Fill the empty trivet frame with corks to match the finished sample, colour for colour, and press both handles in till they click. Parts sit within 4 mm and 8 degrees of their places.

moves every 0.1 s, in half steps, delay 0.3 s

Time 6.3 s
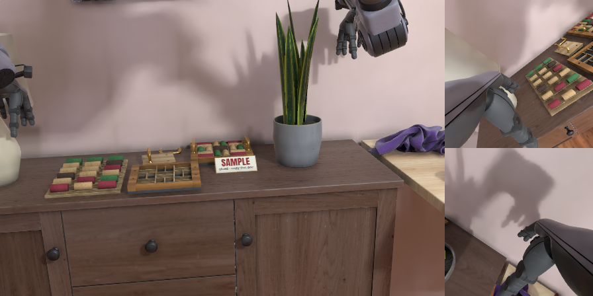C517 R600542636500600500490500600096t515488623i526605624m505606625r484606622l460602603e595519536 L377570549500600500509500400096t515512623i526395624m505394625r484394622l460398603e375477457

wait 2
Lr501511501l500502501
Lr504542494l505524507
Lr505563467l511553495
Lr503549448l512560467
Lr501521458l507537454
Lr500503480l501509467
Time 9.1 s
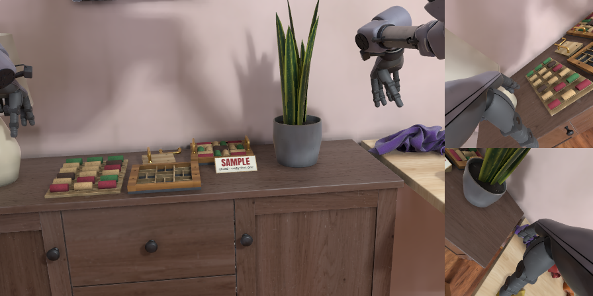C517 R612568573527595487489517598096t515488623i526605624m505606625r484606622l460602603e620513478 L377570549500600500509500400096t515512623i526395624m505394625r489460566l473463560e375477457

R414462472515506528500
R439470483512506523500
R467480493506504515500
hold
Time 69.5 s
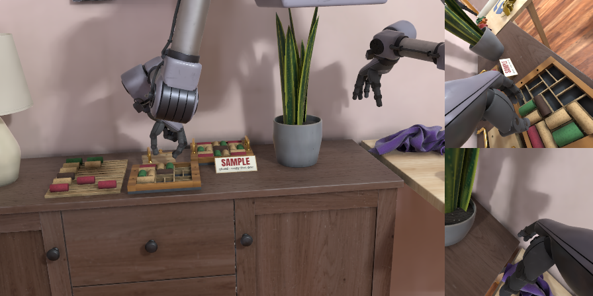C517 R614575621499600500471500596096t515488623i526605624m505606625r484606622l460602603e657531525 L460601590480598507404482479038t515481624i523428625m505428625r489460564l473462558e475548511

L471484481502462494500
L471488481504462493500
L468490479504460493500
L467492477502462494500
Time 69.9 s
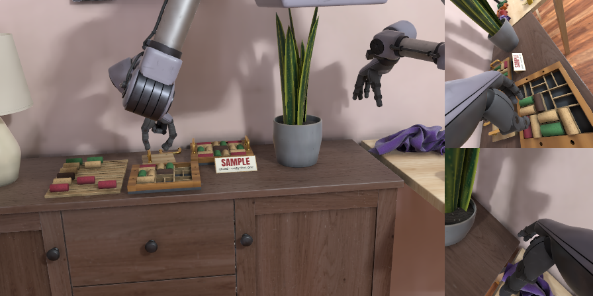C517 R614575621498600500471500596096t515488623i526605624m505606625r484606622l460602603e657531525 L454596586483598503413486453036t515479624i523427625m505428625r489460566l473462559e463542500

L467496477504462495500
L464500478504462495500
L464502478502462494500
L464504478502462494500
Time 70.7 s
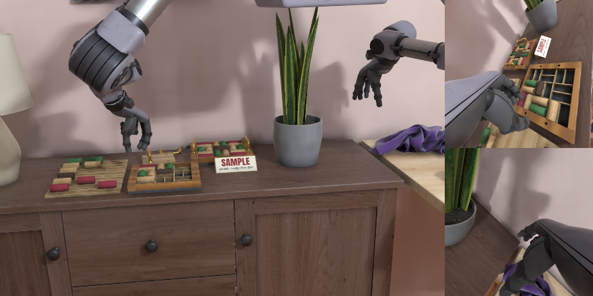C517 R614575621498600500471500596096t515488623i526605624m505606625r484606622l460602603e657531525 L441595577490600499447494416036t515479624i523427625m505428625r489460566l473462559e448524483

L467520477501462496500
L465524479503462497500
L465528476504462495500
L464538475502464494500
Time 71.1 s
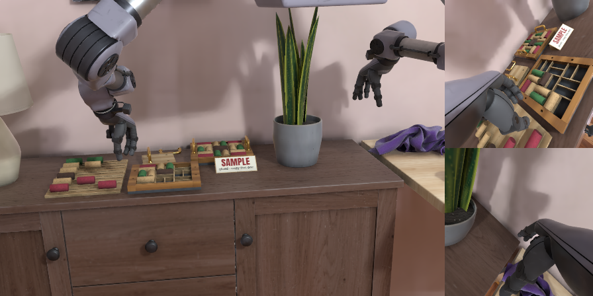C517 R614575621499600500471500596096t515488623i526605624m505606625r484606622l460602603e657531525 L434598572495600498472497404036t515479624i523427625m505428625r489460566l473462559e445518478

L462546474501464496500
L470542480501472498500
L480532486501482498500
L490516494
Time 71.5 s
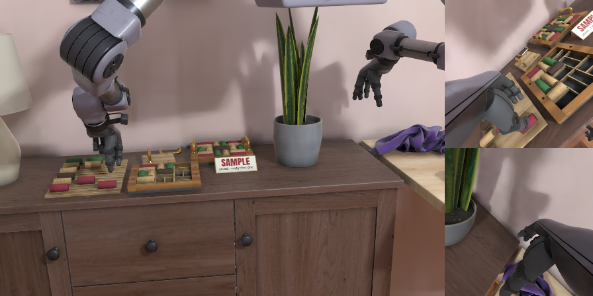C517 R614575621499600500471500596096t515488623i526605624m505606625r484606622l460602603e657531525 L427604567499600499498499400036t515479624i523427625m505428625r489460566l473462559e447518475

hold
hold
hold
L500516500500498500500t500499500i500501500m500501500
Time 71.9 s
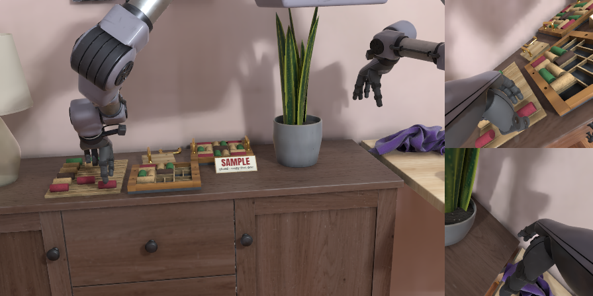C517 R614575621499600500471500596096t515488623i526605624m505606625r484606622l460602603e657531525 L423610565500600500510500400036t515479624i523427625m505428625r489460566l473462559e451522475

L502530501500496500500t500495500i500505500m500504500
L502528501
L502516501t500496500i500505500m500504500
Lt500496500i500505500m500504500
L500500500t500496500i500505500m500504500
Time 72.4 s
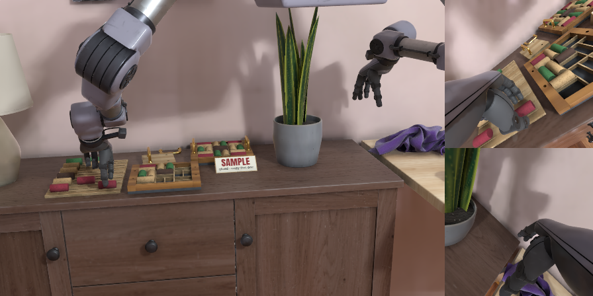C517 R614575621499600500471500596096t515488623i526605624m505606625r484606622l460602603e657531525 L423614565500600500511500401031t515476624i523430625m505430625r489460566l473462559e454526477

Lt500496500i500505500m500504500
Lt500496500i500505500m500504500
Lt500501500i500500499m500504500
Lt500498499i500502499m500500499
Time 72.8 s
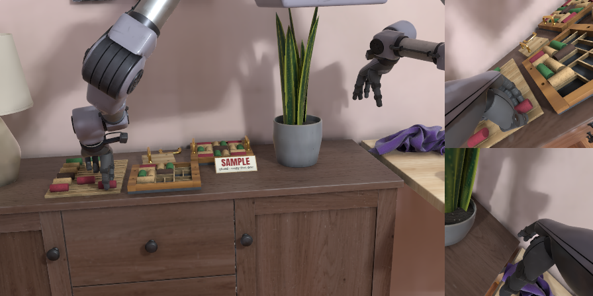C517 R614575621499600500471500596096t515488623i526605624m505606625r484606622l460602603e657531525 L423615565500600500512500401022t515472624i522436625m505434625r489460566l473462559e455526477

Lt501493498i500503499m500501499r500500499l500500499
Lt501488497i500506499m500502499r500500497l500500497
L500498500t501488497m500504499
L500492500i499507498m500505498r500500497l500500498
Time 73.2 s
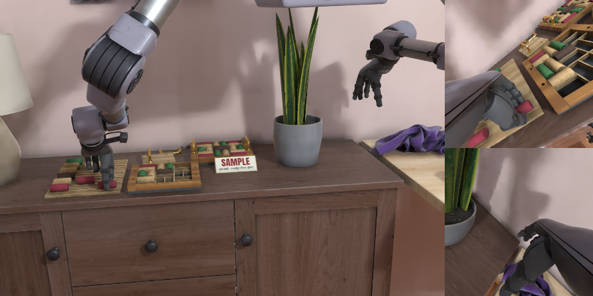C517 R614575621499600500471500596096t515488623i526605624m505606625r484606622l460602603e657531525 L423615565500600500511500401020t515472625i522437625m505437625r489460566l473462559e455526477

L505470504r500500497l500500498
L514448509502500501500l500500498
L539438525505500504500r500500497l500500498
L568442541508502506500
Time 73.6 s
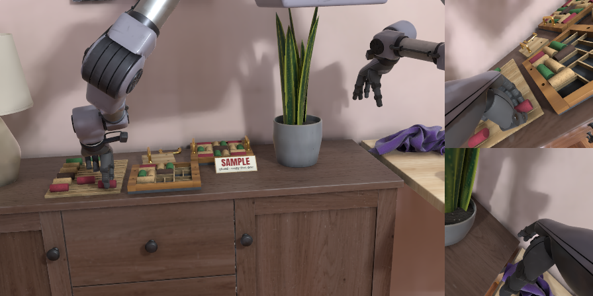C517 R614575621499600500471500596096t515488623i526605624m505606625r484606622l460602603e657531525 L423614565500600500511500401018t515470624i522438625m505437625r489460563l473462556e455526477

L590458554510502506500m500504499r500499497l500499498
L596472560512502507500
L599488562512502507500
L598500561509502508500r500499499l500499498
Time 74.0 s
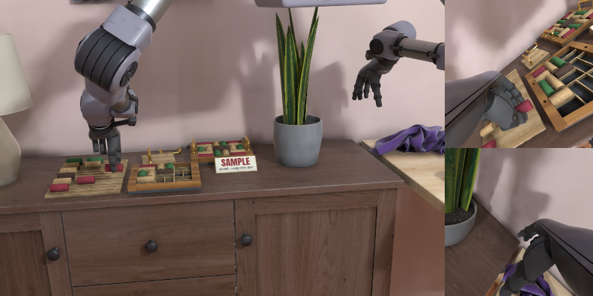C517 R614575621499600500471500596096t515488623i526605624m505606625r484606622l460602603e657531525 L433602571497600503511504401017t515470624i522438625m505437625r489460559l473462554e459526473

L595510561509502508500
L593520560510502506500
L590534557509502505500r500499499l500499499
L584544552508502506500
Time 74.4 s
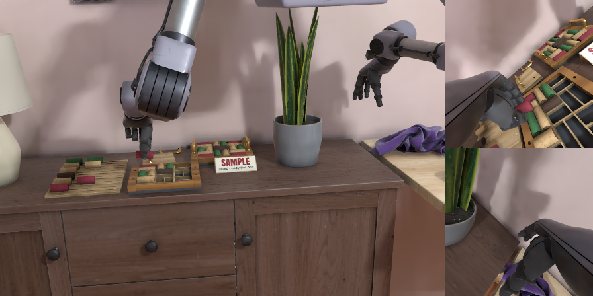C517 R614575621499600500471500596096t515488623i526605624m505606625r484606622l460602603e657531524 L450599583492599510509511401017t515470624i522438625m505437625r488459557l473461552e481540478

L556546536
L530544517504502501500
L507526504
hold
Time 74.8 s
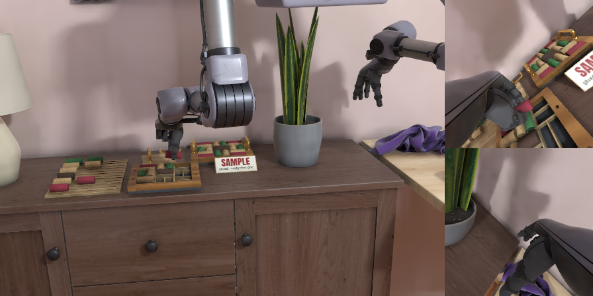C517 R614575621499600500471500596096t515488623i526605624m505606625r484606622l460602603e657531524 L468606595487598516507517402017t515470624i522438625m505437625r488457556l472460550e510548492

L500500500
hold
hold
hold
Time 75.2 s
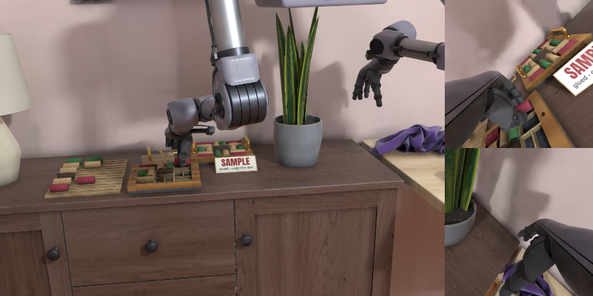C517 R614575621499600500471500596096t515488623i526605624m505606625r484606622l460602603e657531525 L472612598487597518506519402017t515470624i522438625m505437625r488457556l472460550e514548496

L503500500t501495499i500504499m500502499
L504500501500498497500t499500500i500501500m500501500
L503502500499498492500t500501500i500499500m500499500
L499504502500500484500i500499500
L497504500500500484500t501500500i500499500m500498500
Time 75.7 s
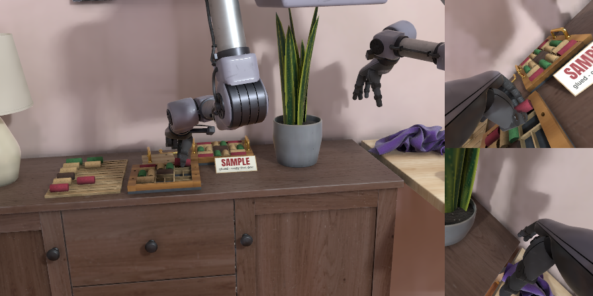C517 R614575621499600500471500596096t515488623i526605624m505606625r484606622l460602603e657531525 L472611598487597518507519402018t515470624i522438625m505437625r488457556l472460550e514548496

L497502500500500487500t501501500i500498500m500498500
L498500499501500493500t500505500i501494500m500495500r500500501
L498494499t500507500i501490500m500493500r500502505l500501504
L497472500r500503506l500501505
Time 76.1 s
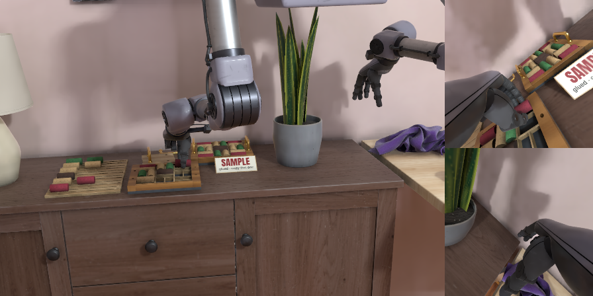C517 R614575621499600500471500596096t515488623i526605624m505606625r484606622l460602603e657531525 L473612598497598518509519402022t515472624i522436626m505435625r488457556l472460550e509549495

L490446502i500497500r500502507l500501504
L469426506497500500500r500501505l500501504
L445420509496500499500r500500504l500501504
L422428515493500499500l500501504
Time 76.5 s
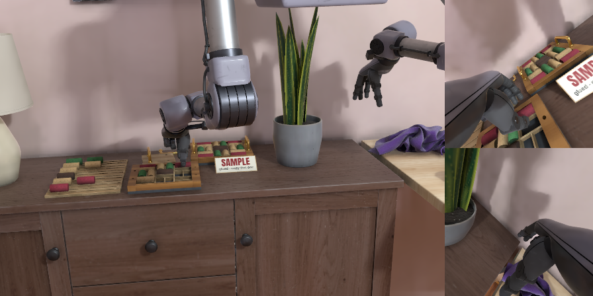C517 R614575621499600500471500596096t515488623i526605624m505606625r484606622l460602603e657531525 L472608598498598519509519402036t515478624i523427626m505428625r489460561l472461554e509548494

L408444517491500498500
L401462519493500499500
L394474518492500501500
L391490518492500501500
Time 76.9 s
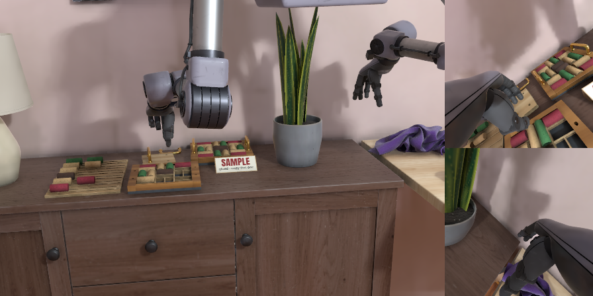C517 R614575621498600500471500596096t515488623i526605624m505606625r484606622l460602603e657531525 L460594599498599515509515402036t515479624i523427626m505428625r489460566l473462559e496548493

L394500518493500499500
L394514518493500499500
L397524518493500499500
L399538517492500501500
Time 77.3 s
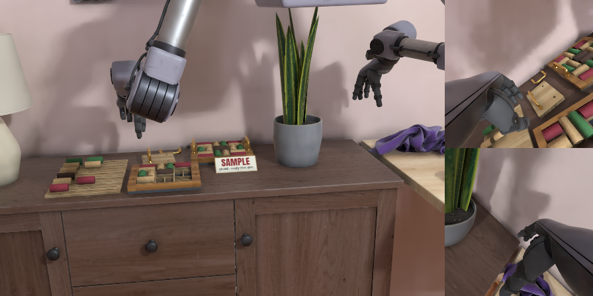C517 R614575621498600500471500596096t515488623i526605624m505606625r484606622l460602603e657531525 L438589603499600509509509401036t515479624i523427626m505428625r489460566l473462560e469544497

L406548515492500501500
L415562515
L427568512496500502500
L451560509496500502500
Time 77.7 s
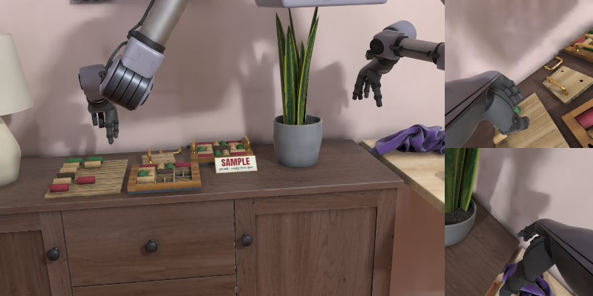C517 R614575621499600500471500596096t515488623i526605624m505606625r484606622l460602603e657531525 L417595606500600503509503400036t515479624i523427626m505428625r489460566l473462560e455538506

L472544505
L487526503499500502500
hold
hold
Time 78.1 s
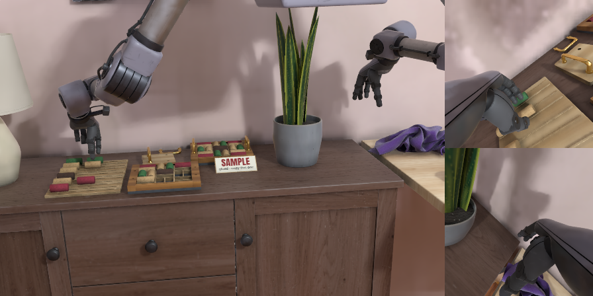C517 R614575621499600500471500596096t515488623i526605624m505606625r484606622l460602603e657531525 L404608608500600500509500400036t515479624i523427626m505428625r489460566l473462560e452538521

hold
L500516500500496500500t500496500i500504500m500503500
L499530502500492500500t500495500i499506500m500505500
L500526503t500495500
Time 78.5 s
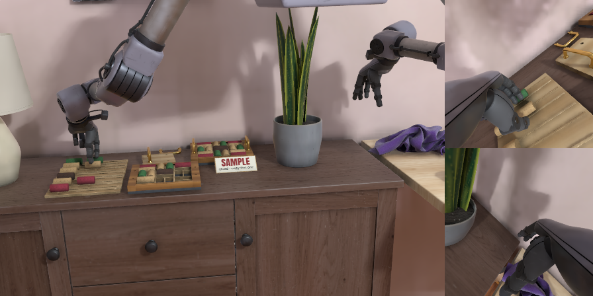C517 R614575621499600500471500596096t515488623i526605624m505606625r484606622l460602603e657531525 L402610608500600500509500400036t515479624i523427626m505428625r489460566l473462560e452538524

L500514503t500496500i499506500m500505500
Lt500496500i499506500m500504500
Lt500496500i499506500m500504501
Lt500496500i499506500m500504501
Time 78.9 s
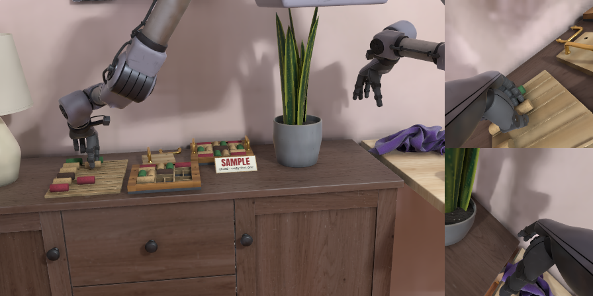C517 R614575621499600500471500596096t515488623i526605624m505606625r484606622l460602603e657531525 L402614608500600500512500401025t515474624i522433626m505434625r489460566l473462560e453539526

Lt500501500i500501499m500502500
L501500498t501495499i500503499m500501499l500500499
Lt501490497i500505498m500502498r500500498l500500498
Lt502486496i500506498m500504498r500500497l500500497
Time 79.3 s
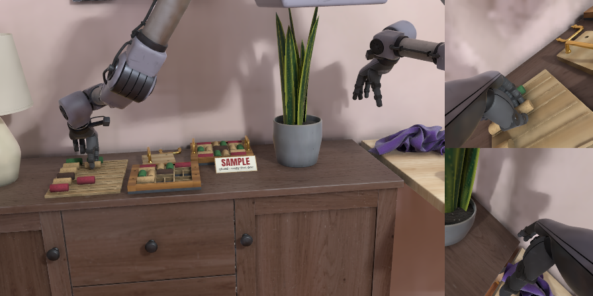C517 R614575621499600500471500596096t515488623i526605624m505606625r484606622l460602603e657531525 L402615608500600500512500401019t515472625i522439626m505438626r489460566l473462560e454539527

Lt501488497r500500497
L500498500t501488497i499507498m500505498r500500497l500500498
L500492500r500500497l500500498
L507472498r500500497l500500498
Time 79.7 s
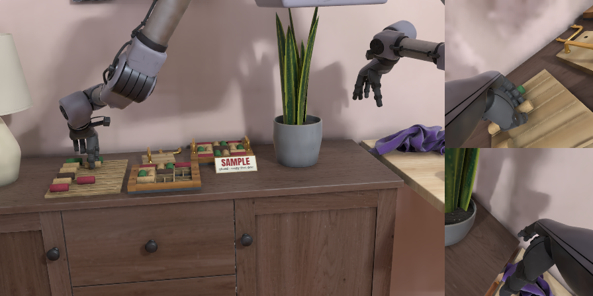C517 R614575621499600500471500596096t515488623i526605624m505606625r484606622l460602603e657531525 L402615608500600500512500401017t515470624i522438625m505438625r489460564l473462557e454539527

L521452494502500501500
L553450484506502505500r500499497l500499498
L586460475510502506500
L605472471512502505500
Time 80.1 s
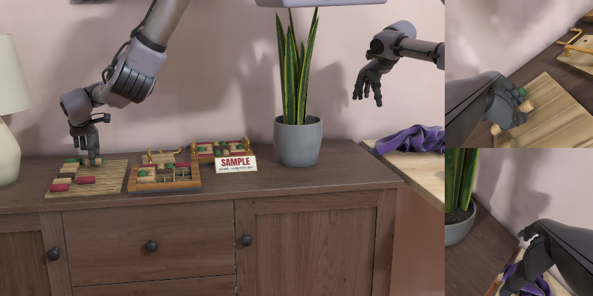C517 R614575621499600500471500596096t515488623i526605624m505606625r484606622l460602603e657531525 L404609608499600500513500401017t514470624i522439626m505438625r489460560l473462555e453539522

L610482472512502505500r500499498l500499498
L611490473513504506500
L614496470513504506500
L612502469512502505500
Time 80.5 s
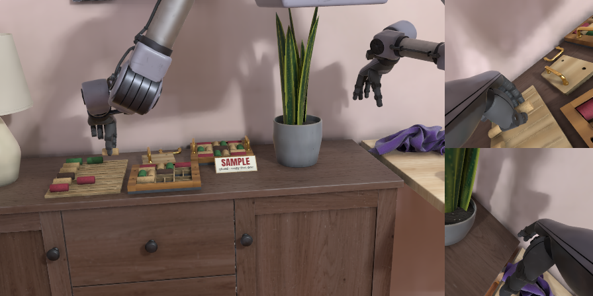C517 R614575621499600500471500596096t515488623i526605624m505606625r484606622l460602603e657531525 L420603603495600507511507401017t514470624i522439626m505438625r488459557l473461553e459541507

L611506470512502505500
L610512472512502505500
L611516470512502505500
L608524471512502505500
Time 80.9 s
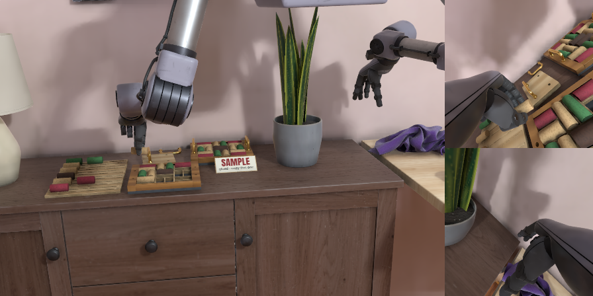C517 R614575621499600500471500596096t515488623i526605624m505606625r484606622l460602603e657531525 L443602598490598515509516402017t514470624i522439626m505438625r488458556l472460551e476545494

L597530474510504506500
L569538482507502504500
L536538491504502501500
L510524498
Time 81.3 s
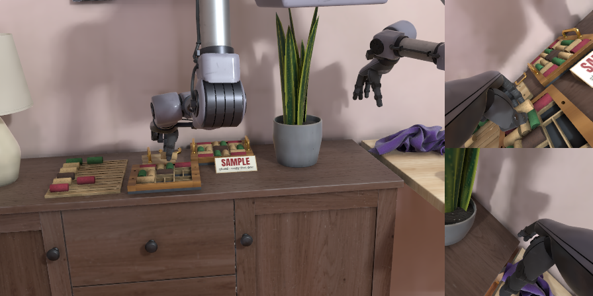C517 R614575621499600500471500596096t515488623i526605624m505606625r484606622l460602603e657531525 L466605593487596523507525403017t514470624i522439626m505438625r488458556l472460551e502546487

L501508498
hold
hold
L503502500500498497500t502492498i500506498m500504498r500499500
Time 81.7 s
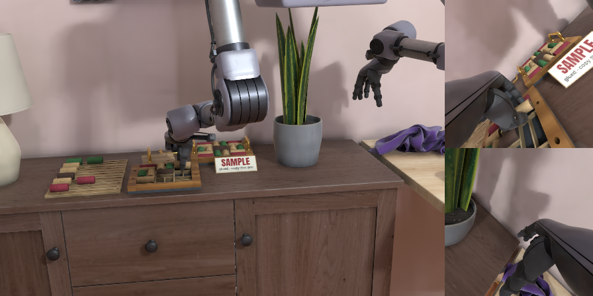C517 R614575621499600500471500596096t515488623i526605624m505606625r484606622l460602603e657531525 L473611591485595526505527404017t514470624i522439626m505438625r488458556l472460551e514545487

L504504501501496496500t500497500i500502500m500501500
L503504500501496490500t500501500i500499500m500499500r500501500
L498504499500498484500r500501500
L498504499501500483500t501501500i500499500m500499500
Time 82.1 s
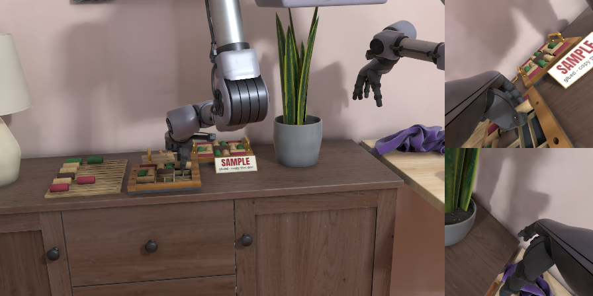C517 R614575621499600500471500596096t515488623i526605624m505606625r484606622l460602603e657531525 L473611591486596526506527404017t515470624i522439626m505438625r488458556l472460551e514545487

L498504499502500486500t501502500
Lt501504500i500497500m500497500
L500496500t501509500i501491499m500493499r500501503l500501502
L498474499t501512501i501489499m500492500r500501505l500501504
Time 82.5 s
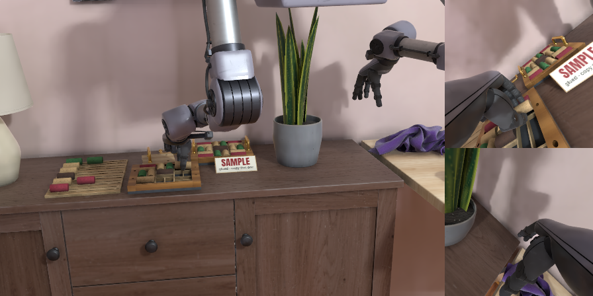C517 R614575621499600500471500596096t515488623i526605624m505606625r484606622l460602603e657531525 L473611591495596527510527404020t514471624i522436626m505436625r488458556l472460551e511545486

L490448499i501493499m500495500r500501505l501502505
L464428499497500500500t500501500i500498500r500501506l500501505
L439422498493502499500i500501500r500500505l500501504
L416432495491502498500t500497500r500500504
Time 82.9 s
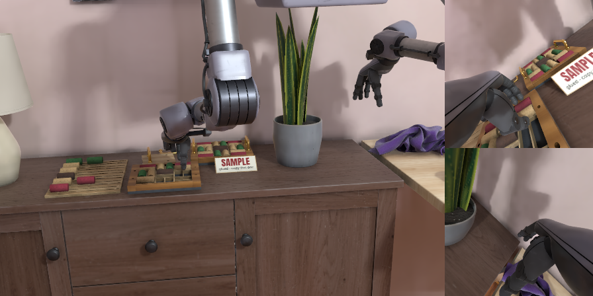C517 R614575621499600500471500596096t515488623i526605624m505606625r484606622l460602603e657531525 L472607591497596527511527404039t515481624i523426625m505428625r489460560l473462555e508545484

L406446494490500499500
L399462493490500499500
L395474495490500499500
L390486494490500499500
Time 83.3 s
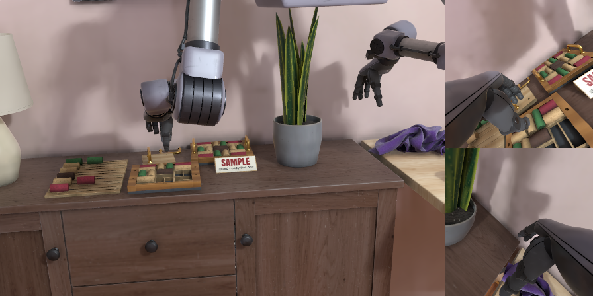C517 R614575621498600500471500596096t515488623i526605624m505606625r484606622l460602603e657531525 L457593589498598521510521403037t515479624i523427625m505428625r489460566l473463559e485541479

L389492493490500499500
L389502493492500501500
L391510493492500501500
L394520492490500499500
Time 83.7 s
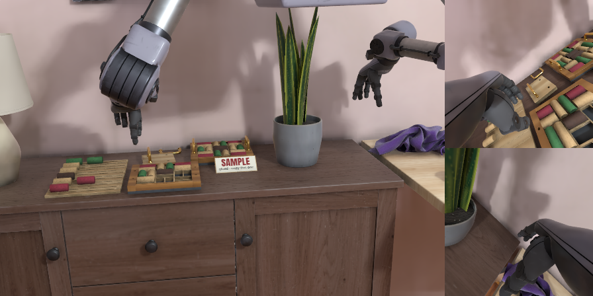C517 R614575621498600500471500596096t515488623i526605624m505606625r484606622l460602603e658531525 L438589588499599515510515402037t515479624i523427625m505428625r489460566l473463559e462532479

L394526492490500499500
L396536494492500501500
L400546495490500502500
L410560495490500499500
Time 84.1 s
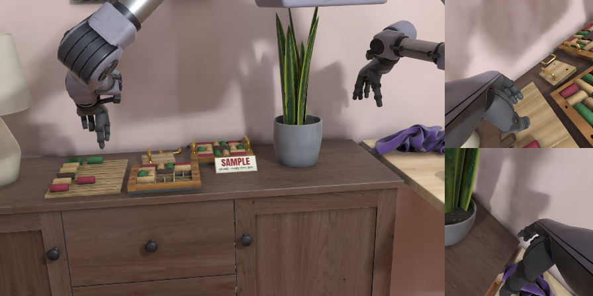C517 R614575621499600500471500596096t515488623i526605624m505606625r484606622l460602603e657531525 L415592586500600508510508401037t515479624i523427625m505428625r489460566l473463559e443520484

L426564495492500501500
L446560496494500501500
L469546497496500502500
L488524498
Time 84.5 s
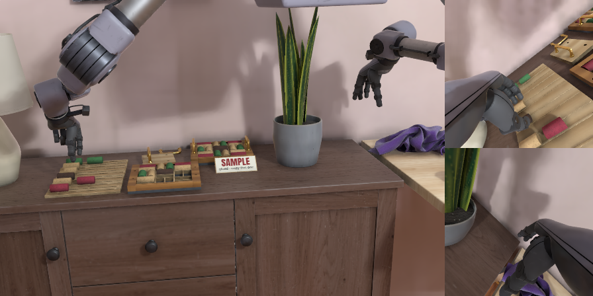C517 R614575621499600500471500596096t515488623i526605624m505606625r484606622l460602603e657531525 L395602584501600502510502400037t515479624i523427625m505428625r489460566l473463559e440523496

L496510499
hold
hold
L499514502500498500500t500498500m500501500
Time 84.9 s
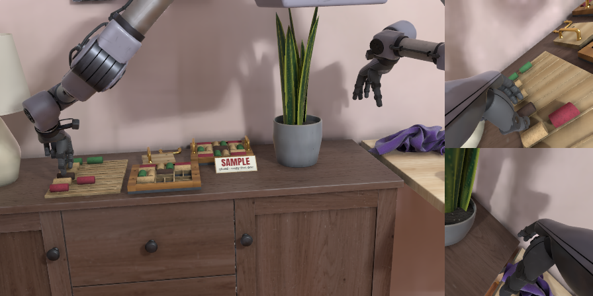C517 R614575621499600500471500596096t515488623i526605624m505606625r484606622l460602603e657531525 L389610583500600500509500400037t515479624i523427625m505428625r489460566l473463559e441528506

L499528502500496500500t500495500i500504500m500505500
L500526503
L500514500t500495500i500504500m500505500
Lt500496500i500504500m500505500
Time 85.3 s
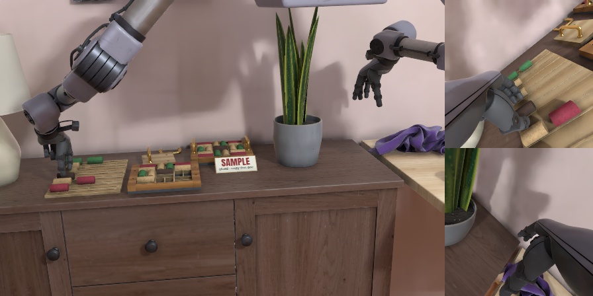C517 R614575621499600500471500596096t515488623i526605624m505606625r484606622l460602603e657531525 L389612583500600500510500401035t515478624i523427625m505428625r489460566l473463559e442529507

Lt500496500i500504500m500504500
Lt500496500i500504500m500505500
Lt500496500i500504500m500505500
Lt500501500i500504500m500499500
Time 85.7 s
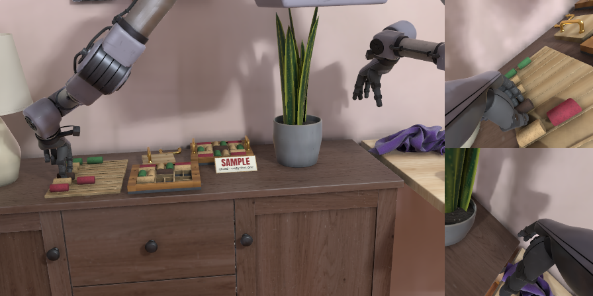C517 R614575621499600500471500596096t515488623i526605624m505606625r484606622l460602603e657531525 L389614583500600500511500401023t515472624i522433625m505435625r489460566l473463559e443530510

Li500504500
Lt500496499i500499500m500502499
L500500500t501490498i500501500m500505499r500500499l500500499
L500498500t501486497i500503499m500507498r500500497l500500497
